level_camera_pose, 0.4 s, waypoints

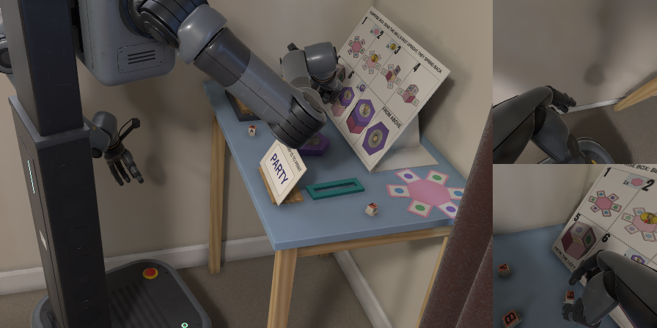R 224 771 1418, -27 94 19, 73 7 68, 18, tips 17 22 123, 26 70 125, 6 44 75, -13 40 66. L -282 1082 1457, 52 81 -25, 40 -50 -77, 96, tips 17 13 122, 29 -106 123, 6 -107 125, -18 -107 121. Camera 1609, 3 57 82, 100 -5 0
R556693605473594519573507568018t500500500i500500500m500500500r500500500 L429771614552581475540450423096t500500500i500500500m500500500r500500500

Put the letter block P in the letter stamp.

R559700607473594519573507568018t500499500 L430771614
